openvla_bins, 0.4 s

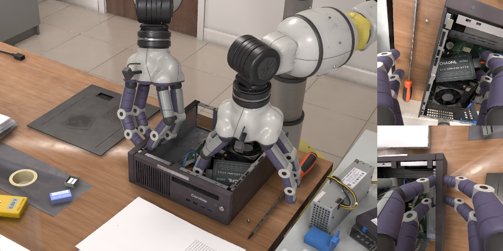R -93 36 1487, -3 98 20, -84 -13 52, 10, tips 29 -18 233, 29 18 232, -29 20 233, -29 -7 233. L 142 130 1420, 2 80 60, -95 -18 27, 202, tips 29 116 234, 29 -115 234, -29 -116 235, -29 116 234. Camera 930, 2 -84 -55

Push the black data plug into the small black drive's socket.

128 128 128 128 128 128 0 128 128 128 128 128 128 128 128 128 128 128 127 127 129 126 128 128 128 255 128 128 128 128 128 128 128 128 128 128 128 128
